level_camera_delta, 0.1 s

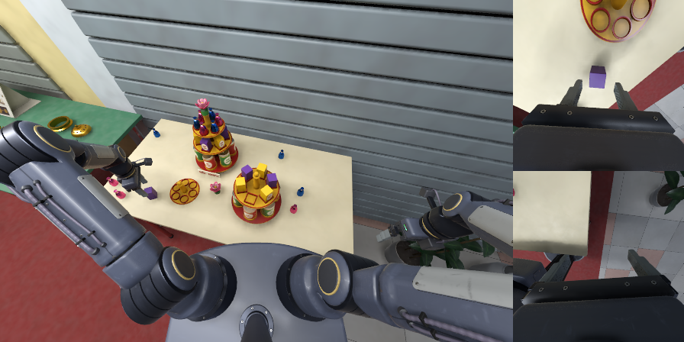R 439 573 134, 0 100 0, 100 0 -7, 110. L -496 706 384, 0 100 0, 35 0 -94, 60. Base. Head 0 56. Camera 794, 0 83 56, 100 0 0

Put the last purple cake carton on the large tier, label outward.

R500500500 L500503500 B500500500 E500500
